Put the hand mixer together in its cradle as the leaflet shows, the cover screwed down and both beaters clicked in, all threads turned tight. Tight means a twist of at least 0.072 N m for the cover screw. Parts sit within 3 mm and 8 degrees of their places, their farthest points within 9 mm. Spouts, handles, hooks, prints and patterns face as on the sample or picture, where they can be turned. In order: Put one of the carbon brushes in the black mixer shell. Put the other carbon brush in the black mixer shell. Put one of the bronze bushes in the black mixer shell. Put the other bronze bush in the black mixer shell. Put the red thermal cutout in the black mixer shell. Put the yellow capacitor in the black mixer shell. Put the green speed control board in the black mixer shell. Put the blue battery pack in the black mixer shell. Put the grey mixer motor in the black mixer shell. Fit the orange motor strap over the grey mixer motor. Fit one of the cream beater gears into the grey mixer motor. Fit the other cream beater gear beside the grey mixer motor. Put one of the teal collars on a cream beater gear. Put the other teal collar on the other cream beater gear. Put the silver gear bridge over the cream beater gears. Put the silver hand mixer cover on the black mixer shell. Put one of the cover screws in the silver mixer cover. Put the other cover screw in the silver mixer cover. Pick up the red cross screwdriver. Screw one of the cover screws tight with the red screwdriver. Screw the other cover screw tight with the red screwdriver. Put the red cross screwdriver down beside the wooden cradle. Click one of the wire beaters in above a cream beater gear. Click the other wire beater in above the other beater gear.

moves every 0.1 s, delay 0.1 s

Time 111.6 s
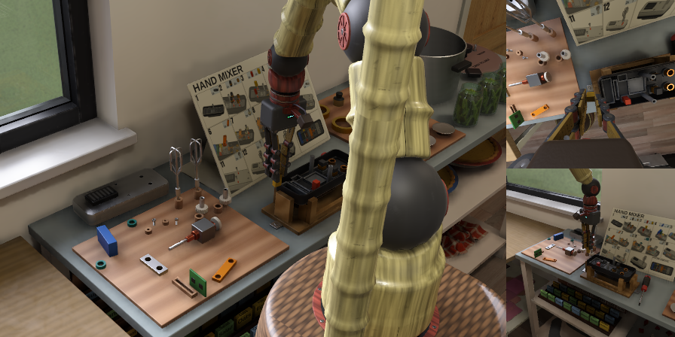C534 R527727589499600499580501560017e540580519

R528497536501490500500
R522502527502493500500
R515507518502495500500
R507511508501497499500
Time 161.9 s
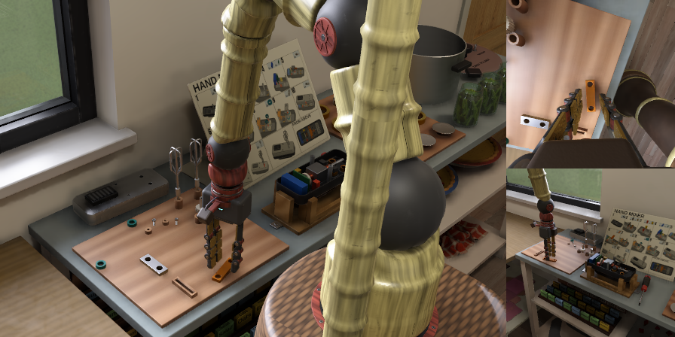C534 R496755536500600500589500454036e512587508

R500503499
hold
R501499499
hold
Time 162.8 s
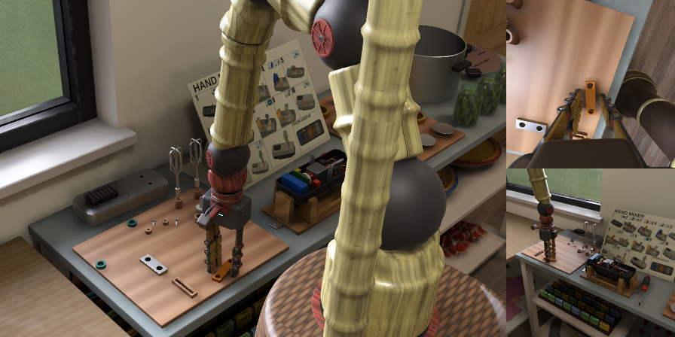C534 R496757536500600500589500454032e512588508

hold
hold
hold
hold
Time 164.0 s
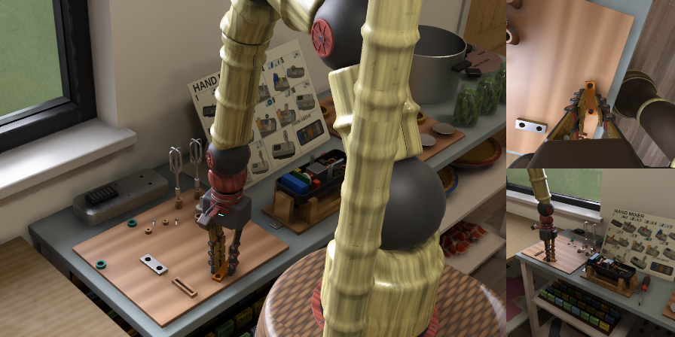C534 R496756536500600500589500455019e512587508

R512478513500493500500
R520476522500488500500
R525474530500485500500
R528473533500483500500
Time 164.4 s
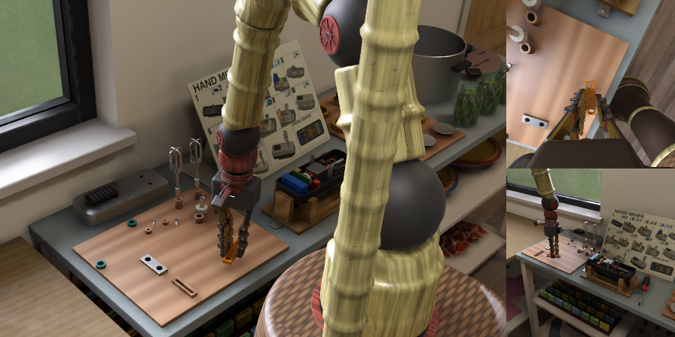C534 R502748543500600500594500467019e517582508

R529472535500482499500
R529473534500482499500
R528474534501482499500
R528476533501482499500
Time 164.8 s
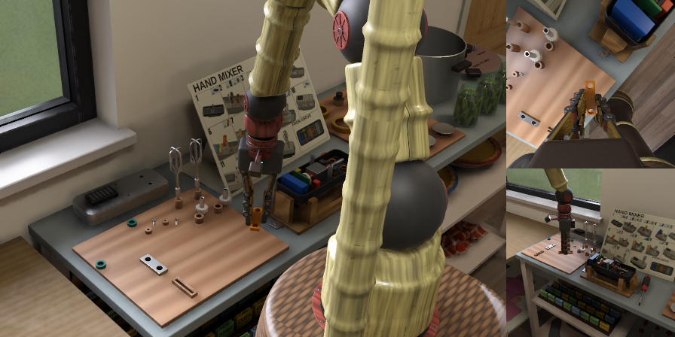C534 R515736561499600500600501496019e531575510

R529478533500482499500
R529480534500482500500
R529483534500482500500
R529485534501482499500
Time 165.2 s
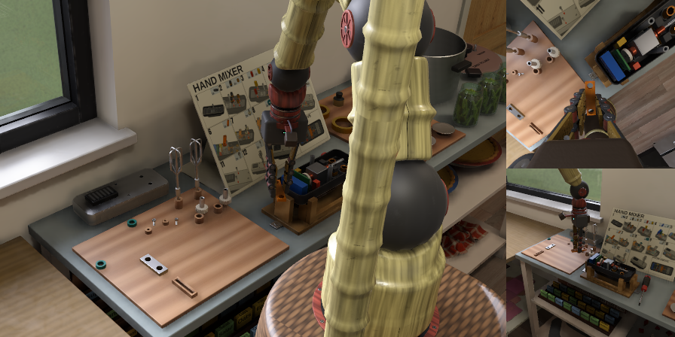C534 R527727576499600499597501523019e539575514

R529487533501482499500
R528489533501482500500
R528491533501482500500
R528491534501482499500
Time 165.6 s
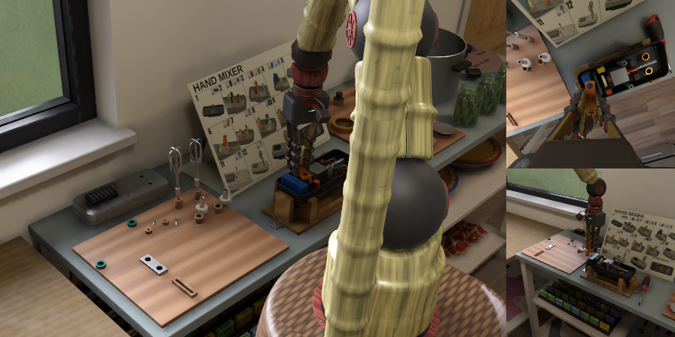C534 R539723592499600500588501548019e546578519

R527491532501483499500
R524493528501485500500
R519499521501488500500
R513506514501492500500
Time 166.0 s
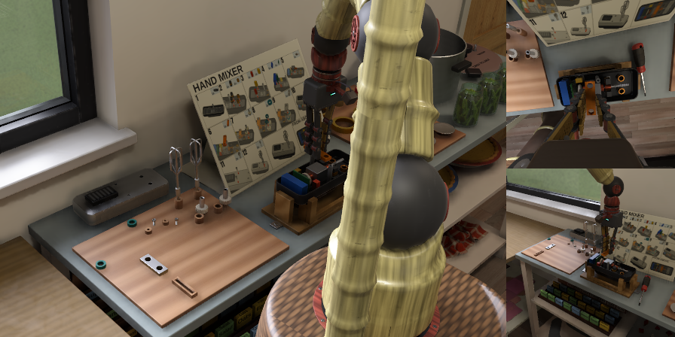C534 R550722604499600499575501567019e552584524

R507511507501496499500
R503511502501498499500
R500507499
hold
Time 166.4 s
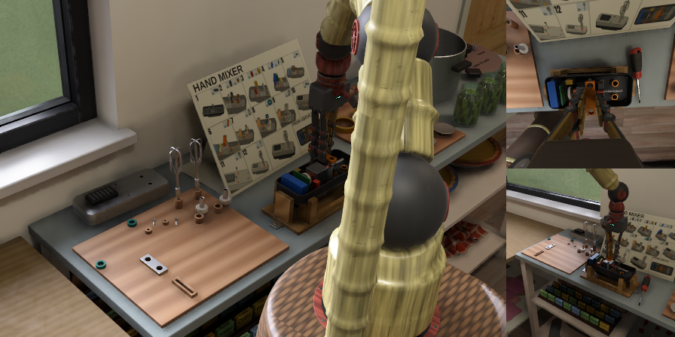C534 R551727607500600500571500570019e553588526

hold
hold
hold
hold
hold
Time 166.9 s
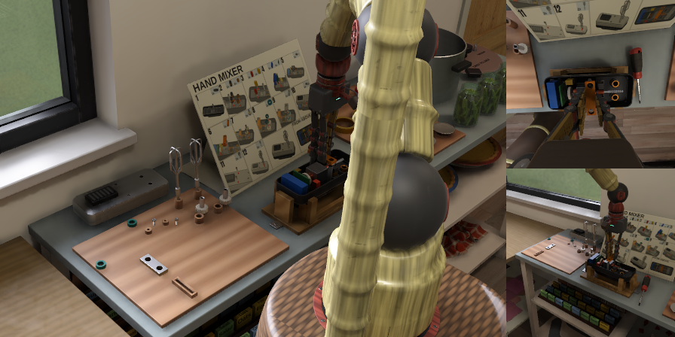C534 R551727607500600500572500570019e553588526

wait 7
R500499498
R500501497
R501503496
R501504497
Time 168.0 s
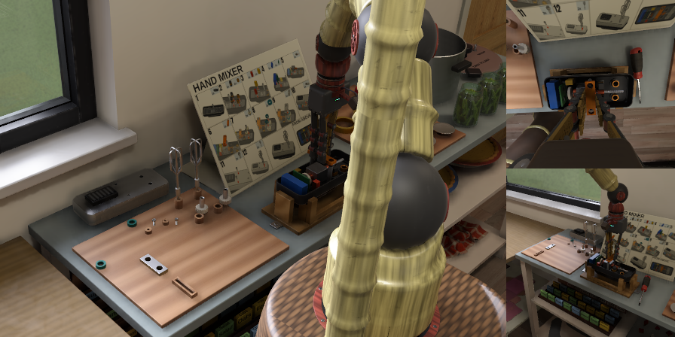C534 R551728607500600500572500570019e553589527

R501504498
R500503499
R500504498
R500504498
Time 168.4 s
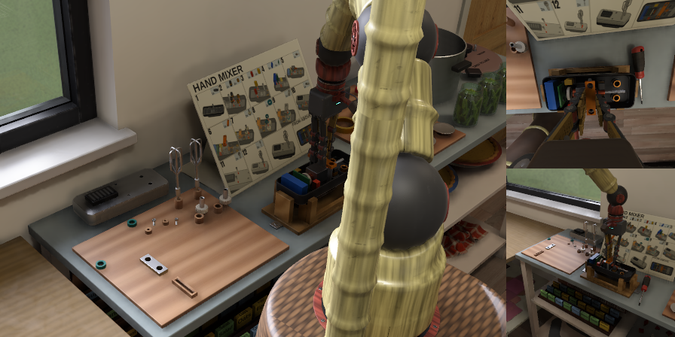C534 R552730606500600500572500570019e553590527

R500504498
R500504498
hold
R500499499
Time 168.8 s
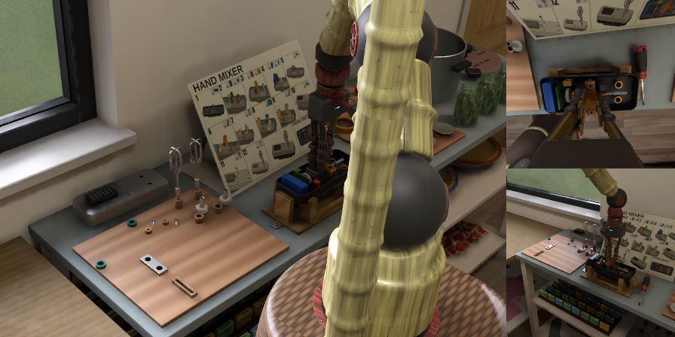C534 R552733606500600500572500570019e553592528

hold
hold
R500498499500500500510
R500498499500500500506
hold
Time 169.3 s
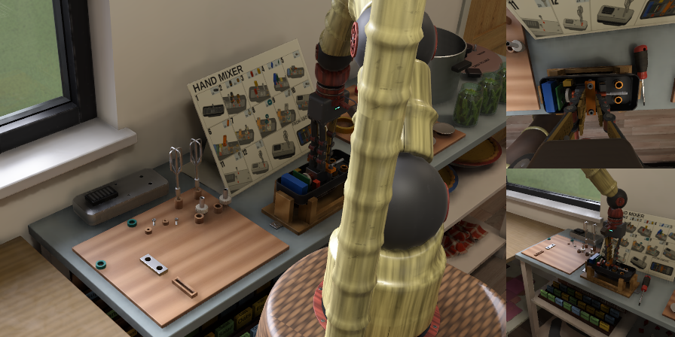C534 R552733606500600500572500570019e553592528

hold
R500498498
hold
hold
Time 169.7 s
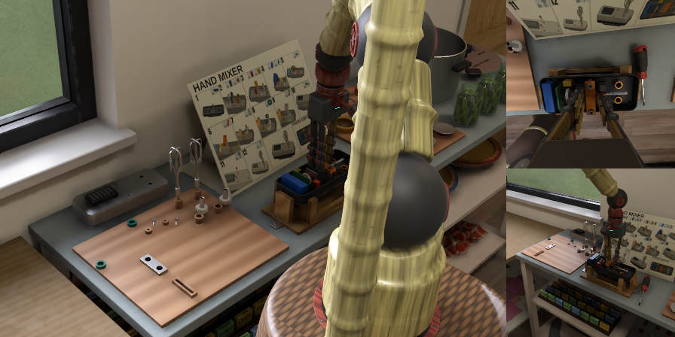C534 R551732606500600500572500570025e553592528

hold
R500491499
R497484498
R485481496500498500500
R471485493500496500500
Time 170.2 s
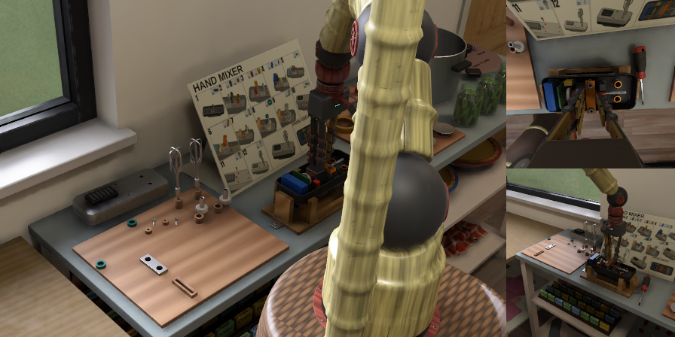C534 R550729606500600500571500570025e551588526

R459492492500495500500
R451499491500494500500
R449505490500493500500
R449506490500493501500
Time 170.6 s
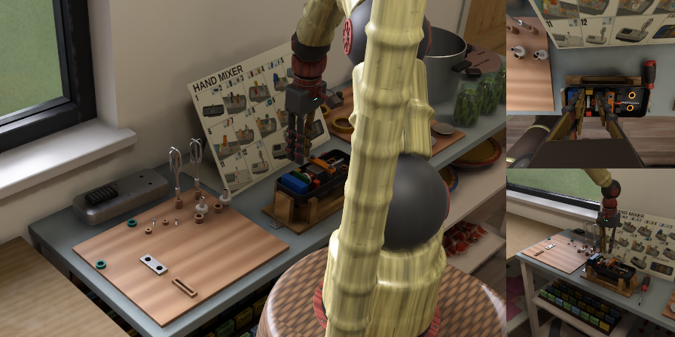C534 R535727603500600500566500575025e543587525

R451507489500493501500
R451509489500494501500
R451511490500494501500
R453512491500494500500
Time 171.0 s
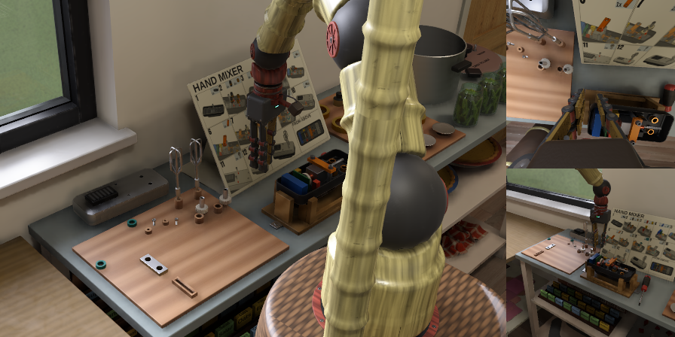C534 R511731598500600500558500582025e528590524

R461513493500495500500
R470514493500496501500
R484514495
R495512498
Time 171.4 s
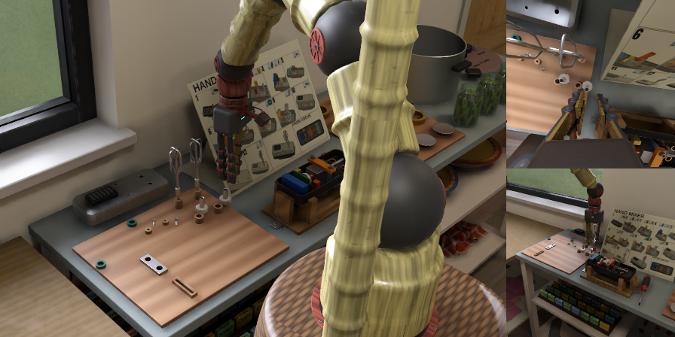C534 R495738595500600499552500586025e521596524

R500506499
hold
R500498498
R500499497500499500500
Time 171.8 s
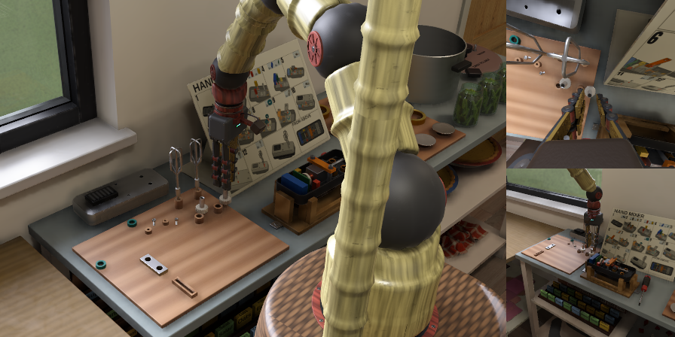C534 R495741596500600500552500586025e520597525

hold
R500498499
hold
hold
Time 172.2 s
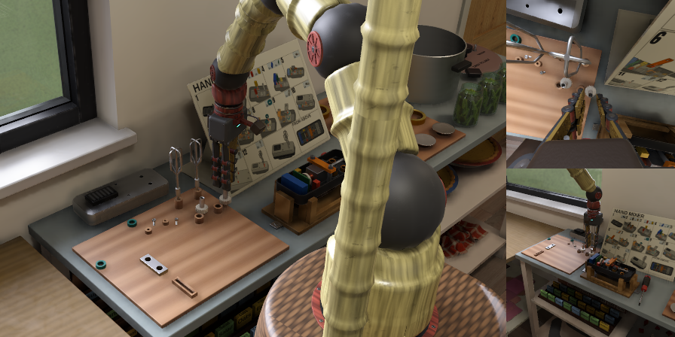C534 R494741595500600499551501586025e520597525

hold
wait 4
R500503498501500499503
R499509498
R499512498500501499500
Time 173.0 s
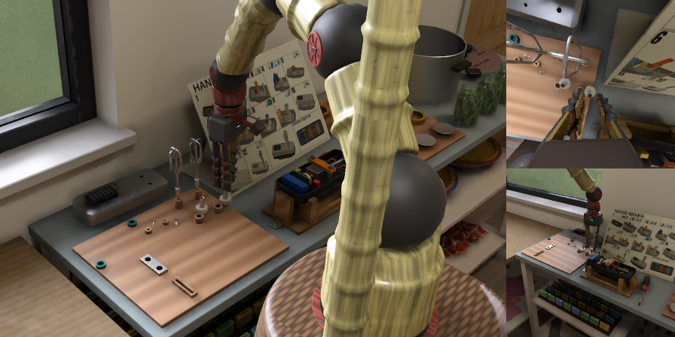C534 R494743595501600500551500586025e520599525

R499511499
R500510499
R501509498
R501504499
